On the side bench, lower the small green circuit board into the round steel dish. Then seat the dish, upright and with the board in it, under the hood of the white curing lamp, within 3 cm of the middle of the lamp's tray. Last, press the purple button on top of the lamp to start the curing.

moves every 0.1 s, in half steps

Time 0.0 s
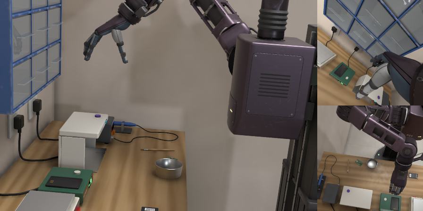C516 R472559549500600500400500505080t513490603i518589604m503590605r489590602l476588586e528506607

R500500498
Rm500499500
Ri498500500m500484499r500491501l500498501
Ri496500500m500463488r500464495l502480506
Ri496500500m501452468r502446473l505455497
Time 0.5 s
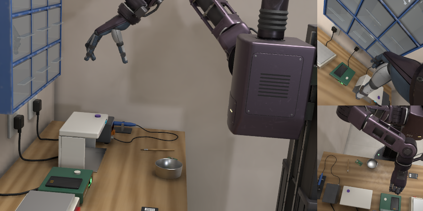C516 R472559549500600500400500505074t513490603i515589604m503564600r489568602l477577590e528506607

Ri497500500m502463463r502455456l506448474
Rm502482471l504465460
Rm501495487
Rm500498494l500499486
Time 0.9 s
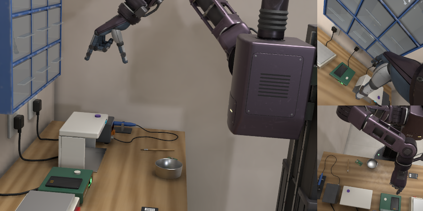C516 R472559549500600500400500505060t513490603i513589604m505536566r491533560l482533553e528506607

Rm500500496r500500498l501500498
R502504496r500500498l500500498
R502518496l501500498e500518500
R502534498r500500498e500536500
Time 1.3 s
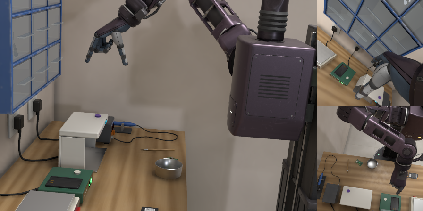C516 R472562549500600500400500505060t513489603i513589604m505537563r491533558l482532551e528507607

R500544498r500500498l500500499e502546502
R500536498e502542500
R500524498e502528500
hold
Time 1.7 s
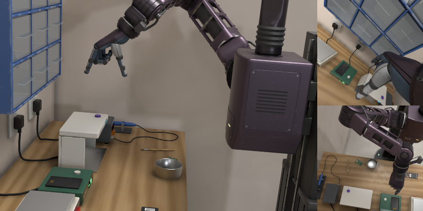C516 R472568549500600500400500505060t513489603i513589604m505537562r491533556l482532550e528515607

hold
hold
hold
R499522508500502500500t500505501i500495501
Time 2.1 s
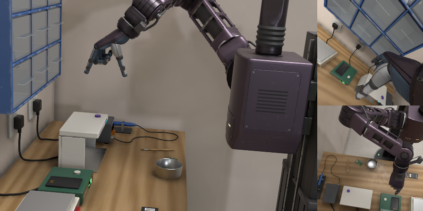C516 R472568549500600500400500505060t513489603i513589604m505537562r491533556l482532550e528515607

R498546522498504500500t500512501i500489501
R496572536498508500500t500512501i500486501
R497586546496508502500t500513500i500487500
R503596551496510502500t500512500i500487500
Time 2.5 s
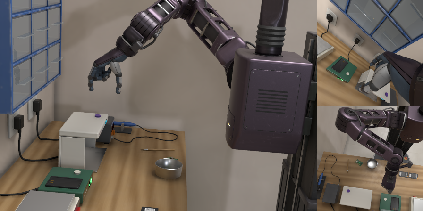C516 R471584557500600497401500510038t513504604i513573605m505537562r491533556l482532550e527523613

R511596555496510500500t500512500i500494500
R518596558496510500500t500506500i500495500
R526596561496510502500t500504500i500497500e531588557
R534590562494512501500i500496500e546602561
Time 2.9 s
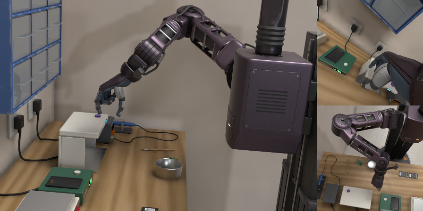C516 R475603569499600494402500518026t513513605i513566605m505537562r491533556l482532550e530538623

R540586564494512501500t501513498i501485498m500500498r500500498l500501498e563602556
R548582565496510502500t500505499i500494499m500500499r500501499l500501500e578598548
R554578564496510502500t500499500i499502500m500500501e592584541
R562572566496510502500m500500501e609570535
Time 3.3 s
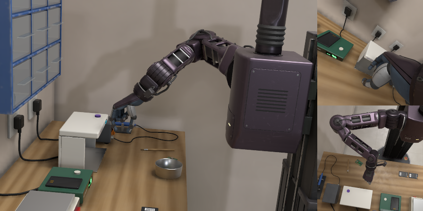C516 R485620583498599490403500525019t513517604i513561605m505537562r491534555l482533550e545558634

R568568567496510502500
R572560565496510502500
R578554564496510502500l501499500
R584548563496510502500
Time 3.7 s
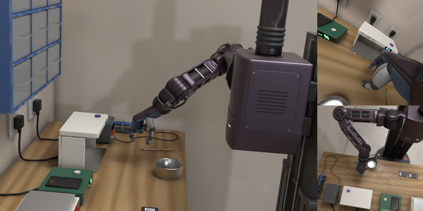C516 R500632597495599487405500532024t513514604i512564605m505537562r491534555l482533550e570567637

R589540559496508502500
R589530555496508502500
R583522550496506502500
R568514539496504500500
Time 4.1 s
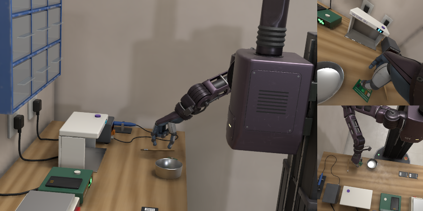C516 R517638608493599484407500536024t513514604i512564605m505537562r492534555l482532550e597569630

R550510527498504500500
R525504515
R510502505
hold
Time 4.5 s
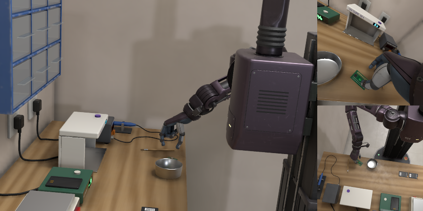C516 R523639611493598484407500537024t513514604i512564605m505537562r492534555l482532550e605566626

hold
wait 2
R496500496
hold
R496500496
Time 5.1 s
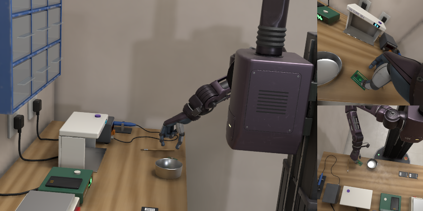C516 R522639610493598484407500537024t513514604i512564605m505537562r492534555l482532550e605566627

hold
hold
hold
R498518500
R500536500
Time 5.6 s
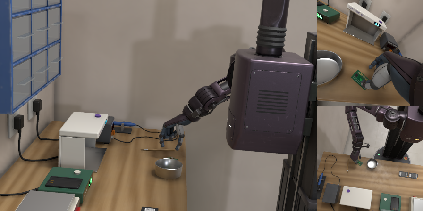C516 R522641610493598484407500537024t513514604i512564605m505537562r492534555l482532550e605567627

R500546500498498500500
R500546500e492532499
R500540498e494528499
R498530498
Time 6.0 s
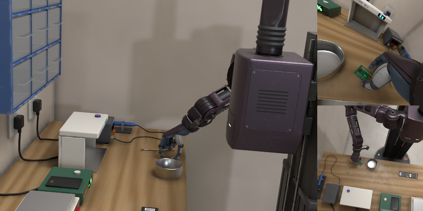C516 R522650611493598483407500537024t513514604i512564605m505537562r492534555l482532550e603573627

R498516498
R498506498
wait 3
Rt500505500i500496500
hold
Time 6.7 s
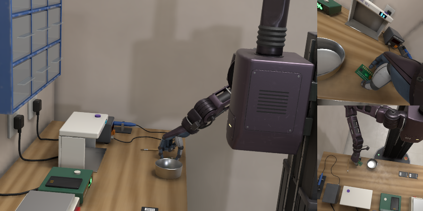C516 R522650610493598483407500536024t512514604i512564605m505537562r492534555l482532550e602573628

hold
Ri500495500
hold
Rt501500500i500495500
Ri500495500
Ri500494500
hold
Ri500493500
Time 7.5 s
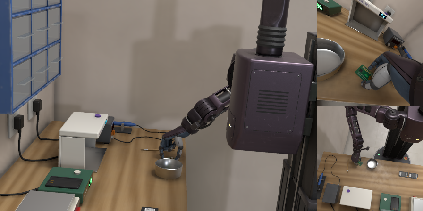C516 R522650610493598483407499536022t513513604i512560606m505537562r492534555l482532550e602574627

hold
Ri501492499
Ri501490499
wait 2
Ri501491499
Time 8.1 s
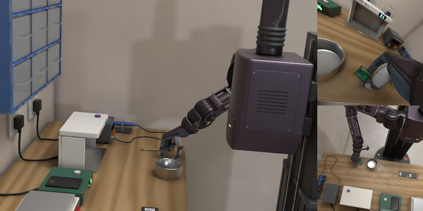C516 R522650611492598483407499536019t513514604i512555606m505537562r492534555l482532550e603574627

Ri501491499
Ri502491499
Ri502490499
Ri502490499
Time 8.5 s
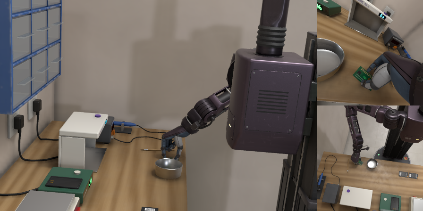C516 R522650611492598483407499536017t513514604i513551607m505537562r492534555l482532550e603574627

Rt500502500
Rt500508499i501489496
Rt501513498i502485494m500500497r500500498l500500498
Rt501514498i502487495
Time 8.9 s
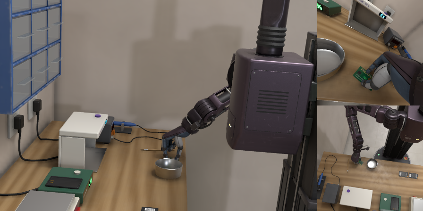C516 R522650610493598483407499537014t513515604i514547606m505537561r492534554l482533549e603574627

Rt501515498i502486495r500500498
Rt501516497i502484494m500500497r500500498l501500498
Rt501517497i502483493r500500498
Rt502518496m500500497r500500498l501501498
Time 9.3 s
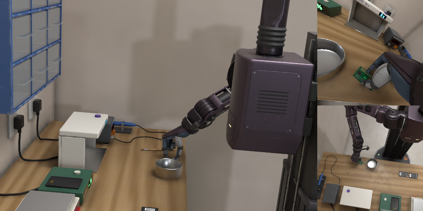C516 R522650610493598483407500537013t512515605i515546606m505537557r492534552l483533547e602574627

hold
R500504500i500483492m500500497r500500498l500500498
R500494500
R500482500
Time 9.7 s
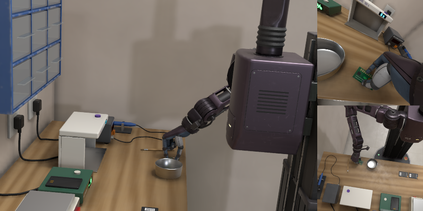C516 R522650611494598483407500537014t512515605i513546606m505537555r492534550l482533545e602573627

R498466500t502516497i502485494m500501498r500501498l500501498
R498458498t501511498i502489496
R498458498t501509499i502491497m500501499l500501499
R498464498m500500501r500501499l500501500
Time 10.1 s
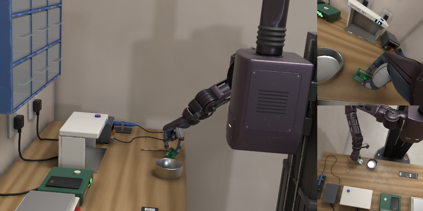C516 R522642611493598483407500537014t512515605i514546606m505538553r492535548l482534544e604568627

R498478498
Rr500501500
hold
hold
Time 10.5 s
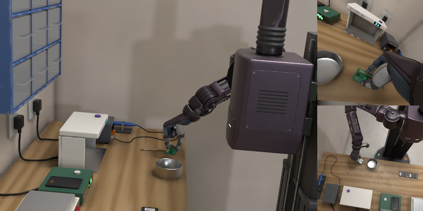C516 R522640611493598483407500537014t512515605i514546606m505538554r492536548l482535544e604566627

R497498494500492500500
R495496489500484500500
R494494483502476500500
R494492479502470500500
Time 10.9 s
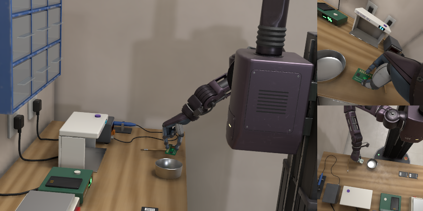C516 R522639608495598483403500525014t512515605i514546606m505538554r492536548l482535544e602563628

R492490477502464498500
R492490475502462498500
R491492471502462500500
R493494469502464500500
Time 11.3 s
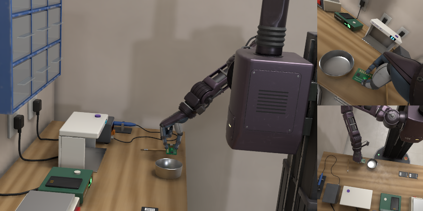C516 R521637604500599484400500499014t512515605i514546606m505538554r492536548l482535544e596556631

R493494467502462500500
R493494465502462500500
R493496465502462500500
R494496461502462500500
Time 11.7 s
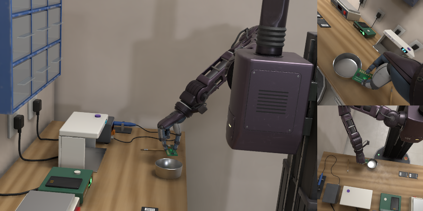C516 R520636597504599486404500472014t512515605i514546606m505538554r492536548l482535544e587551633

R494496459502462502500
R494498457502464502500
R497500453504466502500e459498508
R499504448504468500500e459510508
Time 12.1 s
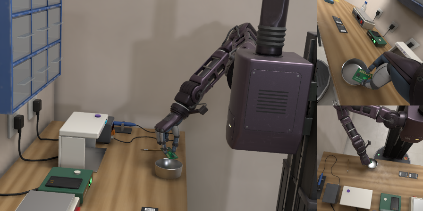C516 R519636590506599489413500451014t512515605i514546606m505538554r492536548l482535544e579550635

R499508448504474500500e469522509
R499510452504482502500e477530508
R499506470502490502500
hold
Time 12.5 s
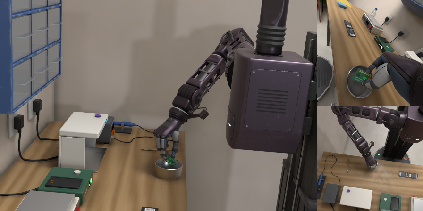C516 R519637581506599492420500439014t512515605i514546606m505538554r492536548l482535544e573555636

hold
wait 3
R502500498
hold
R502500496
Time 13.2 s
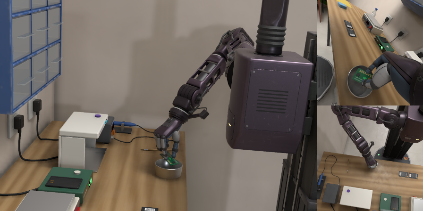C516 R519637581506599492420500439014t512515605i514546606m505538554r492536548l482535544e573555636

hold
hold
hold
R498518498
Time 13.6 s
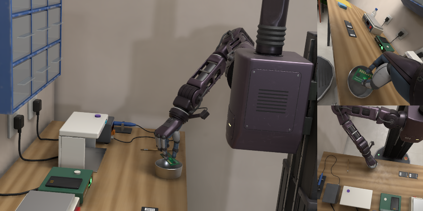C516 R519637581506599492420500440014t512515605i514546606m505538554r492536548l482535544e573555636

R498534496
R498542496
R498538498
R498538498
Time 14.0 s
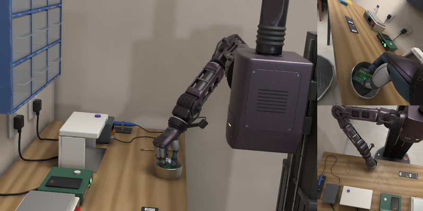C516 R519645581506599492420500439014t512515605i514546606m505538554r492536548l482535544e571560637

R500536498
R500524498
hold
Rt501510499i501491497
Rt501512498i501489496
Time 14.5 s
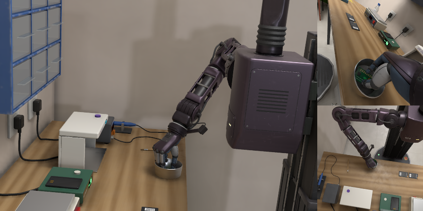C516 R519649581506599492420500439014t512515605i514546606m505538554r492536548l482535544e569564637

Rt501514497i501488495m500500499r499500499
R502502500t501513498i501490496m500499500r499500500
R506502505t501510498i500499498m500499503r500499502l501499502
R509502507t501506499i500508499r500499506l501499505
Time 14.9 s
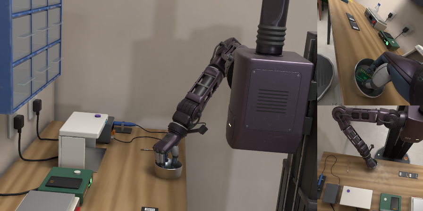C516 R519649581506599492420500439014t512516605i513547606m505537555r491535548l482534544e569563637

R511502507i499511500m500500507r500499504l500499503
R508498505t500504500i499510499l500499502
R504494500i499508500r500500502l500500501
R500482498t500500501m500500502
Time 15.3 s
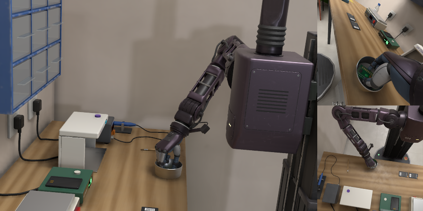C516 R521649582506599492420500440014t512521604i513559605m505537561r491534553l482533548e570561637

R500464498i500501500l500500501
R500454498i500498500r500500502l500500501
R500454496l500500501
R500466496
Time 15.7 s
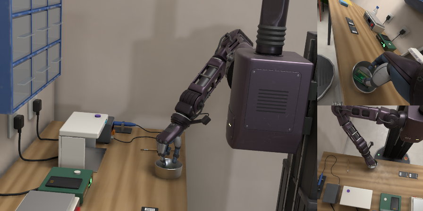C516 R521641582506599492420500440015t513520605i513559605m505536562r492534555l482533549e573555636

hold
Rl501500501
R498500498
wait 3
Rt500497500i500504501m500500504
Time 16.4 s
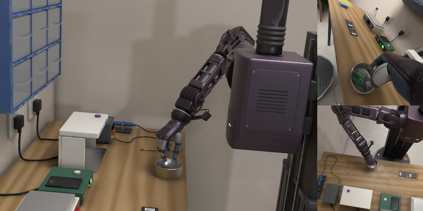C516 R521639582506599492420500440014t513520605i513559605m505536562r492534556l482533550e573553636

Rt500487501i501513502m499503518
Rt500477500i504523501m498521536
Rt500473498i506523499m497545538
Rt500480497i505518497m501545525
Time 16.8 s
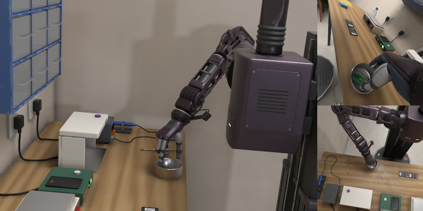C516 R521639582506599492420500440053t512501605i516580607m503553597r492534556l482533550e573553636

Ri504509498m502534509
Rt500495499m502517501
hold
hold
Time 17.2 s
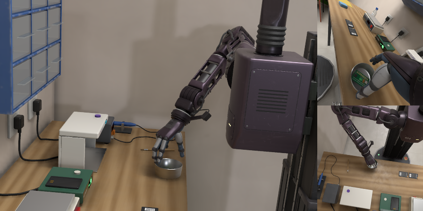C516 R521639582506599492420500440080t512489603i520588605m505588606r492534556l482533550e573553636

R504500502495500506500t500515502i500489501m500490500
R507500507489498511500t500512502i500486501
R511498511482498516500t500514500i500487500m500489499
R513498515478496520500t500509499i500490499m500489499
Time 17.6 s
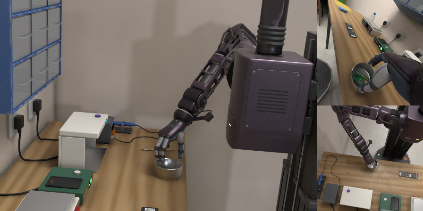C516 R522639583502599487421493439065t512500605i520577606m505580606r492534556l482533550e575550636

R516500518476496522500t500509500i500489500m500488500e496478498
R518500518474496522500t500513500i500488500m500488500e498496498
R519500516472494523500t500512500i500488500m500488500
R519500516474494524500t500510500i500489500m500488500
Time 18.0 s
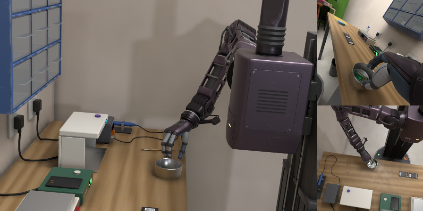C516 R525638587485593467426467441036t512515605i520562605m505565605r492534556l482533550e574548635

R515500516476494522500t500509500i500495500m500493500
R513500515476494518500t500503500i500496500m500495500
R509500511481496514500t500504500m500497500
R507500507487496511500t501503499i500497499m500497499
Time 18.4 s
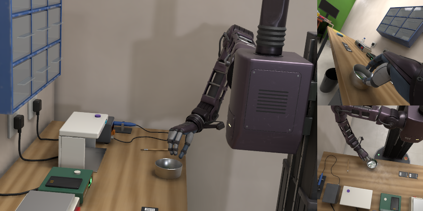C516 R528638590475584452434449445022t512521605i520556605m505556605r492534556l482533550e573552636

R504500502493498507500t501513496i499493498m500493497r500500498l500500498
Rt500504499i500498500m500498499r500499500l500499500
Rt501510497i500496499m500495499r500500498l500500499
Rt500494502i501504501m500503502r500500501l500500501
hold
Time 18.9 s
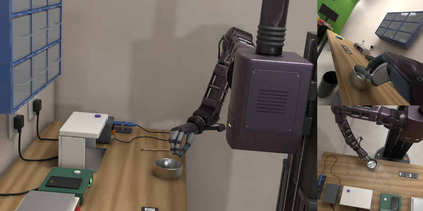C516 R528638590473582449436445446007t513531602i519551604m505551604r492534554l482533549e573554636

Rt499493502
hold
R498498498
hold
